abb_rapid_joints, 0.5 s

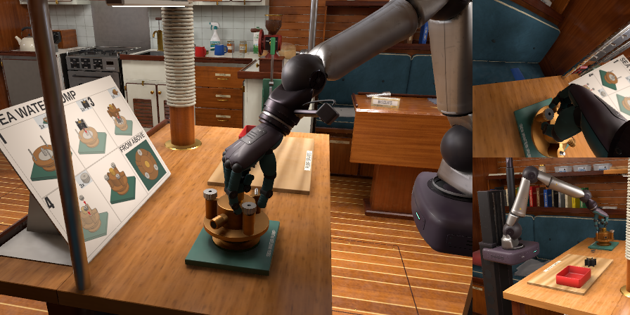R joints -25 22 17 91 -7 31 1, 484 370 113, -2 0 -100, 73 68 -1, 19, tips 16 23 124, 15 71 126, 7 44 74, -10 40 64, -22 39 59. Torso joints 579. Base. Camera 342 964 432, 25 -90 -36, -96 -27 1
MoveAbsJ [-25.5,22.5,16.9,91.4,-7.0,30.8,0.9], vmax, fine, tool0;
g_MoveTo 18.9;
Set_thumb [15.5,23.2,124.2];
Set_index [15.0,70.6,125.9];
Set_middle [6.6,43.7,73.6];
Set_ring [-10.2,40.5,64.4];
Set_little [-21.7,39.1,59.5];
Set_torso [579.5];
Set_base [0.0,0.0,0.0];

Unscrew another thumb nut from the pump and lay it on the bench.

MoveAbsJ [-60.9,28.4,-14.3,82.2,-31.3,56.4,77.9], vmax, fine, tool0;
g_MoveTo 19.1;
Set_thumb [15.4,23.3,124.2];
Set_index [15.2,70.3,125.9];
Set_middle [6.6,43.5,73.8];
Set_ring [-10.2,40.5,65.8];
Set_little [-21.4,38.9,59.6];
